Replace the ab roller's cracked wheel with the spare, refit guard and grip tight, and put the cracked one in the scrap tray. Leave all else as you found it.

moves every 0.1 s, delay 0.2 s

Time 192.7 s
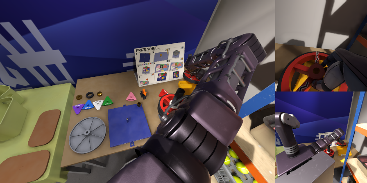C550 R608625382511589544597501475021t511516604i512560605m505537553r491536547l482535543e577543317 E452550

R511523485499508500500
R503514493
hold
hold
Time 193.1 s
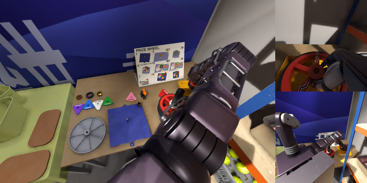C550 R616636373517589541592500461021t512516604i512560605m505537553r491536547l482535543e576549318 E452550

hold
hold
hold
hold
R498499500
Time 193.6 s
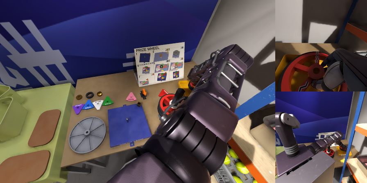C550 R616636373517589541592500461021t512516604i512560605m505537553r491536547l482535543e576549318 E452550

R498498501
hold
hold
R499499499
hold
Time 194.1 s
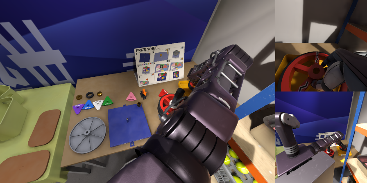C550 R616636374517589541592500461021t512516604i512560605m505537553r491536547l482535543e576549318 E452550

R498503499
R496509501501500499500
R496518502
R497525501
R498528500
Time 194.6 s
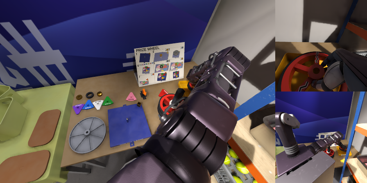C550 R615642374518589542592500461021t512516604i512560605m505537553r491536547l482535543e575553319 E452550

R498525499
R499519499
R499512499
R499506499
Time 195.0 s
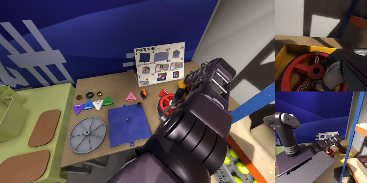C550 R615651374518589542592500461021t512516604i512560605m505537553r491536547l482535543e573564320 E452550

hold
hold
hold
Rt501507499i501494499
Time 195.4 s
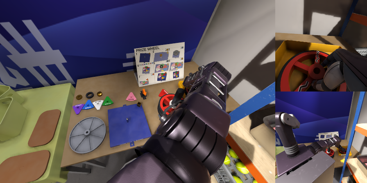C550 R615653374518589542592500461021t512516604i512560605m505537553r491536547l482535543e572566320 E452550

Rt499500500i500499500
Rt500498500i500502500
Rt500496500i500504500
Rt500490500i500511500m500499502r500500501l500500501
Rt501488500i501512500m500500505l500500503
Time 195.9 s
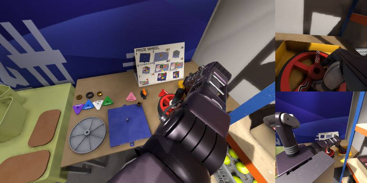C550 R615653374518589542592500461024t512513605i512563606m505537553r491536547l482535543e572565320 E452550

Rt501493500i501508500m500499506r501497504l500499503
Rt501498500m500499506r500498506l501498505
R499494499m500500504l501498503
R499485499t500501500m500500503l501499502
